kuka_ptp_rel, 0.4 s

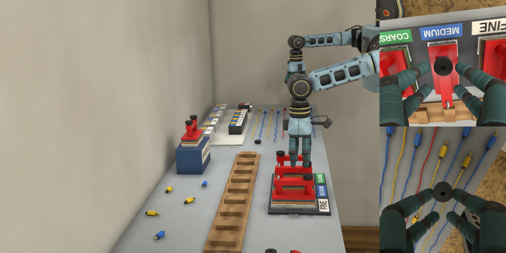R joints 112 96 -113 112 -93 90 -6, 371 -453 133, 0 0 -100, -92 -39 0, 22, tips 19 -19 131, 19 20 131, -19 13 129, -19 -13 130. L joints 28 99 -43 90 -81 75 77, 368 572 105, 0 0 -100, 12 99 0, 33, tips 19 25 131, 19 -25 131, -19 -24 131, -19 25 131. Torso joints 741. Base. Camera 383 2104 596, 19 -95 -24, -98 -18 -6

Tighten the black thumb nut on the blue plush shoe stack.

R: GRIP(6.3)
L: PTP_REL {A1 -1.88, A2 1.21, A3 0.12, A4 -1.99, A5 2.03, A6 -1.14, A7 45.11}
L: GRIP(32.9)
